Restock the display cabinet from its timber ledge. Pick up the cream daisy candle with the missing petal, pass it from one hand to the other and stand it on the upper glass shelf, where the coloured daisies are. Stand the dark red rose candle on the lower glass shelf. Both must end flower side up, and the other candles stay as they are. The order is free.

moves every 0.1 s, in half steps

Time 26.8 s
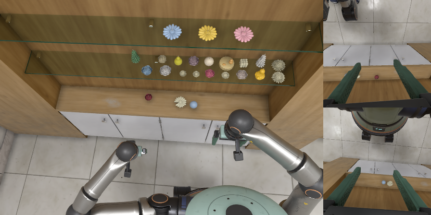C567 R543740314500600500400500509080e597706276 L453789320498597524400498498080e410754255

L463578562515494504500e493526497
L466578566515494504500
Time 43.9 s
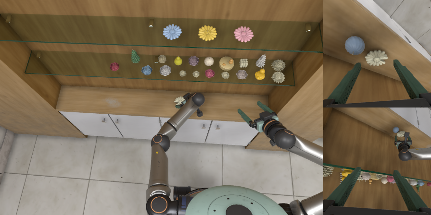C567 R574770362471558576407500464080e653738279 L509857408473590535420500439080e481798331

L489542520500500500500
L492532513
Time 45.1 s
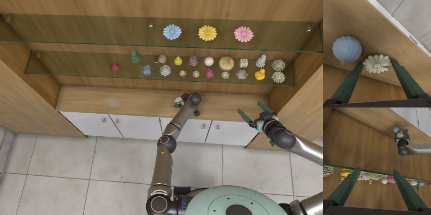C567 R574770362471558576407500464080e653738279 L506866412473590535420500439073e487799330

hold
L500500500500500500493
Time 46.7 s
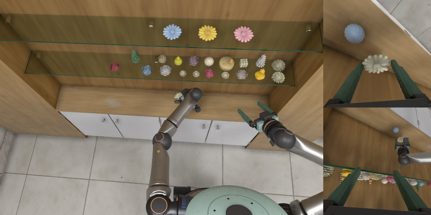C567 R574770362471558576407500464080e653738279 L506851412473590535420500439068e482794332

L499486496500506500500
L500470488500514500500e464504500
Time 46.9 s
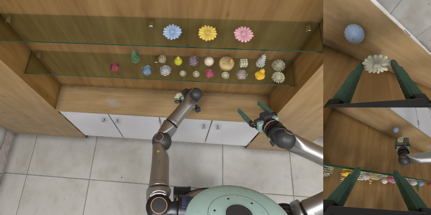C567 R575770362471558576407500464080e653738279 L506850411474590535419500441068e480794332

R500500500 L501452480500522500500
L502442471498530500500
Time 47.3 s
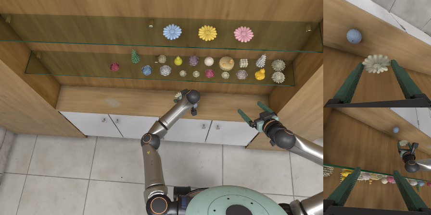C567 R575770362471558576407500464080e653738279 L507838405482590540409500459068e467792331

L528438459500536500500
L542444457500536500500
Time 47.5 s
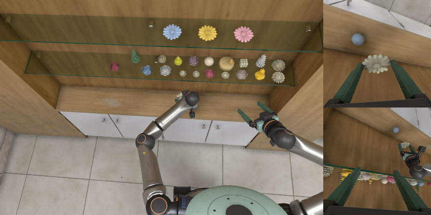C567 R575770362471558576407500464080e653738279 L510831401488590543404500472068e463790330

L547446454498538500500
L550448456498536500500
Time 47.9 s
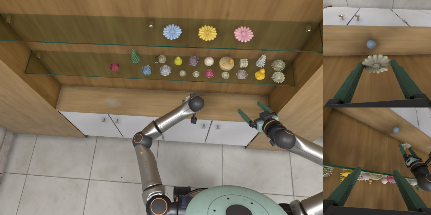C567 R575770362471558576407500464080e653738279 L520819391500590544400500500068e461786331

R492504501504496501500 L552446459500538498500e509484505
R482508503507490503500 L551444464500536498500e515484506
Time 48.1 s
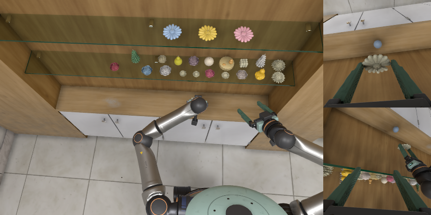C567 R574771362470557576407500463080e653738279 L526813386507590544401500515068e462784331

R474514504509484507500 L550444468498536500500
R464518504513480508500 L550440472498538500500
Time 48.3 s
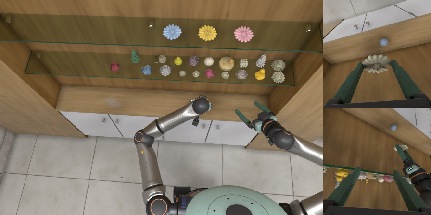C567 R571772363464554576409500458080e654740280 L532807382512590542404500529068e464781332

R458520503516476510500 L551438474500538500500
R454520503516474510500 L549438476500536500500
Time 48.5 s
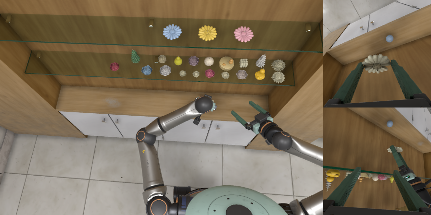C567 R566774363455548576414499450080e655743281 L537800379518590540410500543068e466778333

R458520503513474508500 L548440480500534498500
R464518502513478508500 L542444485500530498500
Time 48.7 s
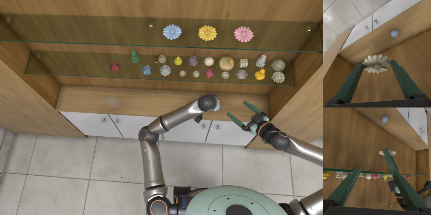C567 R561777363447543573419499441080e655747284 L542793377524590537416500554068e469774333

R472514500511484506500 L531456489500524500500
R482510499507488505500 L521470493500516500500
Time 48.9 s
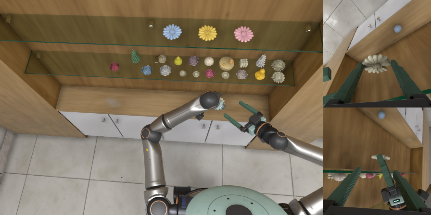C567 R558778363441538571423500436080e656750285 L546788375527590534422500562068e472770333

R490504500 L510486496
L504496499500502500500
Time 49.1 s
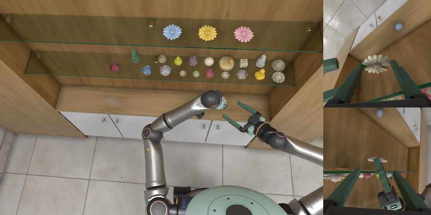C567 R557779363439536570425500434080e656751286 L547786375528590534423500564068e473769333

hold
hold
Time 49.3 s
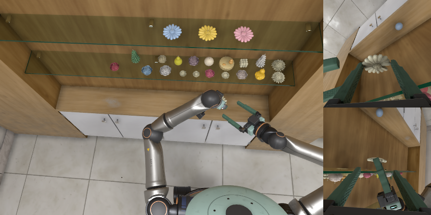C567 R557779363439536570425500434080e656751286 L548786375528590533424500565068e474769333

R492506513
R480514527
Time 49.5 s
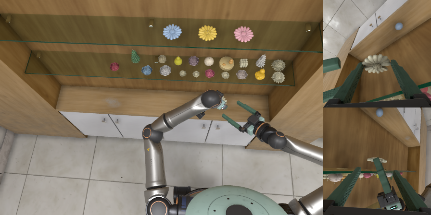C567 R556779364439536570425500434080e655751287 L548786375528590534424500565068e473769333

R468524541
R461528549
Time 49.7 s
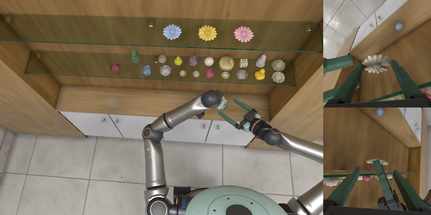C567 R553782369439536570425500434080e652752292 L548786375528590534424500565068e473769333

R464524544
R471518533
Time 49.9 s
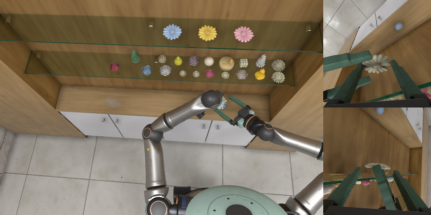C567 R549785374439537570425500434080e648754298 L548786375528590534424500565068e474769333

R479512523
R484508517e482500517
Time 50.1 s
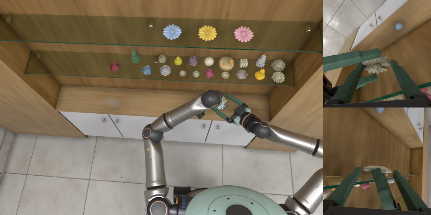C567 R546786376439536570425500434080e646755301 L548786375528590534424500565068e474769333

R493504509
hold
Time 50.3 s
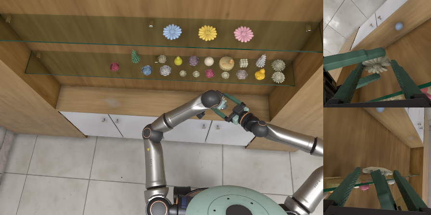C567 R545787378439536570425500434080e644754302 L547786375528590534424500565068e473769333

L500500500
R500500500500500500493
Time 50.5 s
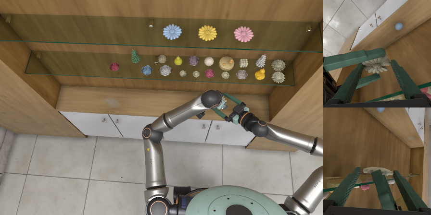C567 R545787378439536570425500434080e644754302 L548786375528590534424500565068e473769333

hold
hold
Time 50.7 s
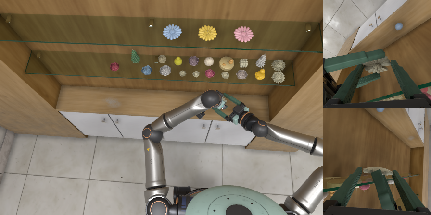C567 R545787378439536570425500434073e644754302 L547786375528590534424500565068e473769333

R500500500500500500493
hold
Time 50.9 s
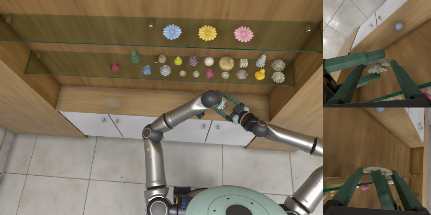C567 R545787378438536570425500434069e644754302 L548786375528590534424500565068e473769333

R500500500500500500493
hold
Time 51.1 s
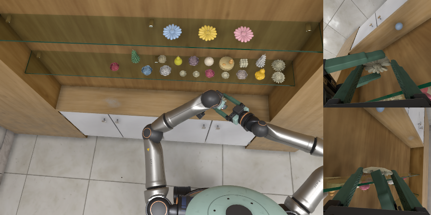C567 R545787378438536570425500434068e644754302 L548786375528590534424500565068e473769333

R500500500500500500493
R500500500500500500504
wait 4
L500500500500500500512
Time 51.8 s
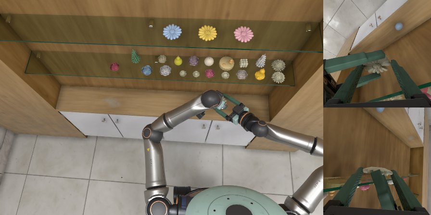C567 R545787378438536570425500434068e644754302 L548786375528590534424500565068e473769333

hold
hold
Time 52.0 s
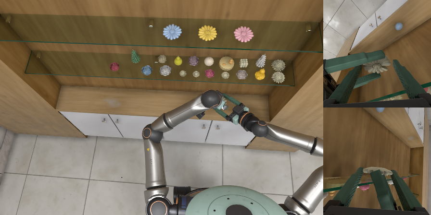C567 R545787378438536570425500434067e644754302 L548786375528590534424500565080e473769333

hold
L497492496
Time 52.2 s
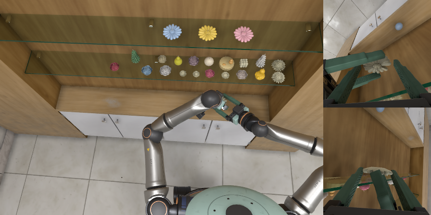C567 R545787378438536570425500434067e644754302 L547786375528590533424500565080e473769333

L493478491e487478496
L484460486e481464493
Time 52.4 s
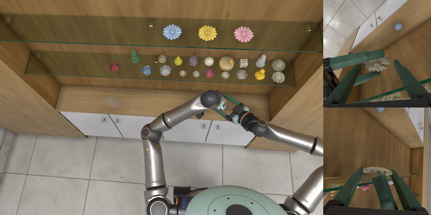C567 R545787378438536570425500434067e644754302 L546783374528590534424500565080e472767333

L475444480e478450489
R510494496500502500500 L456446479e461458486
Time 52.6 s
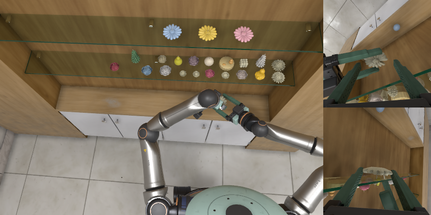C567 R545787377439536570425500434067e644754302 L543777371528590534424500565080e470762332

R523484490500506500500 L431460484e438470481
R536470486500508500500 L413476489e421482476
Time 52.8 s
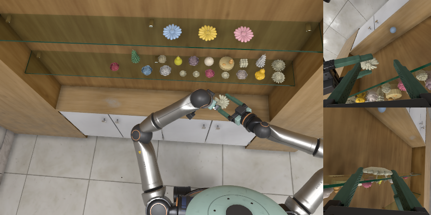C567 R548784376440536572423500436067e646754300 L534773370528590534424500565080e463759330

R550452482500512500500 L406484492e423492474
R556432483500516498500 L412488494
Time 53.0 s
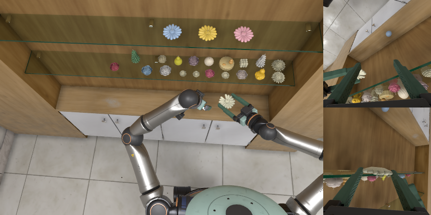C567 R554778374444536575420500440067e649751296 L524772369528590534424500565080e455758327

R551416490500516500500 L418490495
R542406497500516500500 L432494494
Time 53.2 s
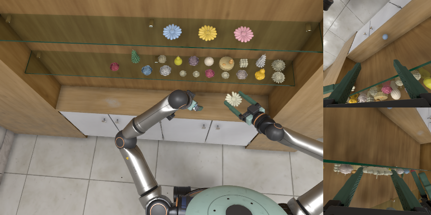C567 R560768374449536578416500445067e651746290 L515771369528590534424500565080e448759324

R537402502500518500500 L453496497
R533404503500516500500e489454471 L473498498
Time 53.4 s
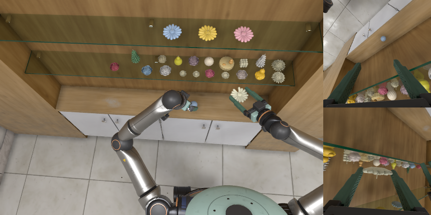C567 R564758374454536581413500451067e651741286 L511770368528590534424500565080e444760322

R533402505500516500500
R533402505500516500500
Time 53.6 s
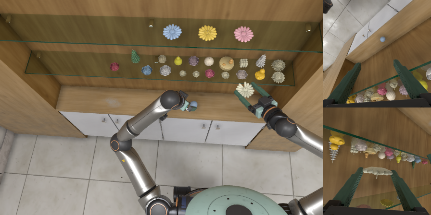C567 R567747375459536584410500456067e649737283 L510770368528590534424500565080e443760322

R533402505500516500500
R533404505500516500500
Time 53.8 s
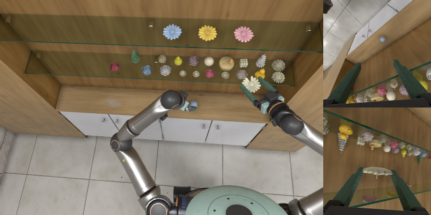C567 R571736375464536586408500462067e648733282 L511770368528590534424500565080e443760322

R533402505500518500500e474464486
R533402503500518500500e470462489
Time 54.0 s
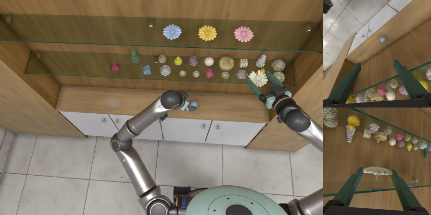C567 R575725376470537588405500468067e645729281 L511770368528590534424500565080e443760322

R533400503502516500500e469464493
R536402509502516500500e463466498
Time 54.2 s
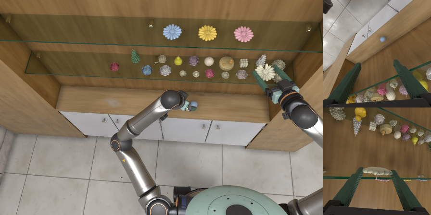C567 R579714376476536590403500474067e642726280 L511770368528590534424500565080e443759322

R539404518500520500500e452466505
R538418537500520500500e444468517
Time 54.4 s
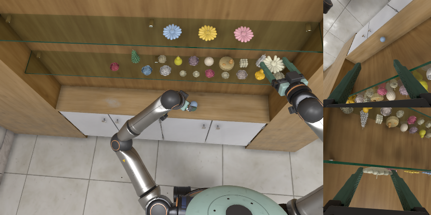C567 R583704379482537591402500481067e636722280 L511770368528590534424500565080e443760322

R540432559502522500500
R541456581502522500500 L500500500
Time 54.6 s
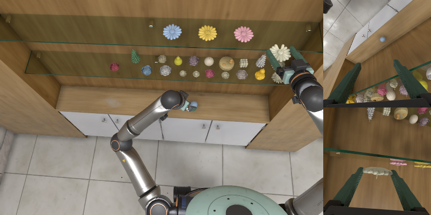C567 R587697386490537592401500489067e629719284 L511770368528590534424499565080e443760322

R537482593502522500500
R533504594502520502500
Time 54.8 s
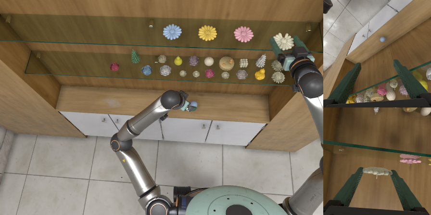C567 R590696397497537593400500496067e621718290 L511770368528590534424499565080e443760322

R527522585502516502500
R520532562502512500500
